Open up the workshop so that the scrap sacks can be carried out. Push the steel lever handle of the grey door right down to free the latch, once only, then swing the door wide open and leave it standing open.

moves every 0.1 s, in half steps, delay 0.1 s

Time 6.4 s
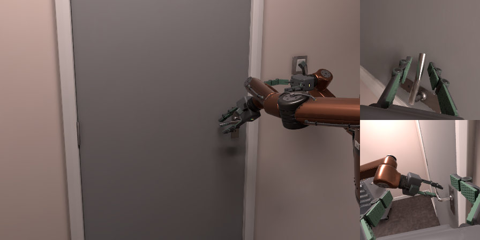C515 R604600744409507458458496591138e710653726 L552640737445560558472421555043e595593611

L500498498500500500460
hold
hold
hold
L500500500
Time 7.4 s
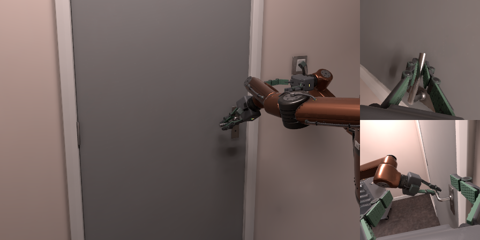C515 R604600744409507458458496591138e710653726 L552639737445561557469422554014e596593612

L504528502516502473500
L504534504519502466500
L508536505521502462500
L510536505523502462500
L513536507523502460500
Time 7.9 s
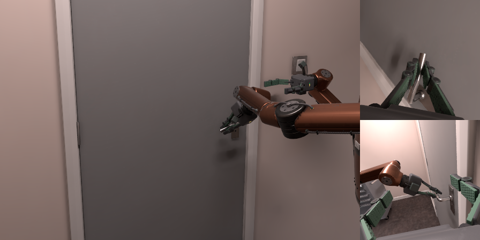C515 R605600744409507458458496591138e710653726 L553645737462565566450425544014e593599608

L515534509523502460500
L517534509521500462500
L521532510521500462500
L521530510521500462500
L521526510517500466500
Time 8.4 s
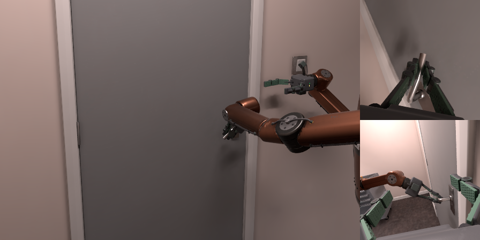C515 R604600744409507458458496591138e710653726 L556651739482561577429438533014e595610605

L519522511514500473500
L519518509512500477500
hold
hold
hold
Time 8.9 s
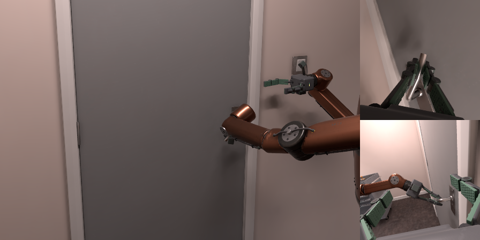C515 R604600744409507458458496591138e710653726 L557652739490555583421445527015e597616604

R502500502 L525518490497504486500
L534518471497508488500
L542516444495514488500
L546516426493518493500
L543510414486522499500
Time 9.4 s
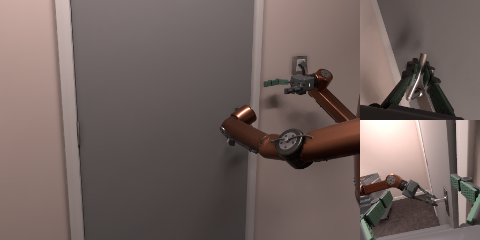C515 R604600744409507458458496591138e710653726 L560652732494555583423445531015e594621597

L537506409481524508500
L527498410475526518500
L519492412476524526500
R502498500 L513486417476522530500
L510486421478520532500
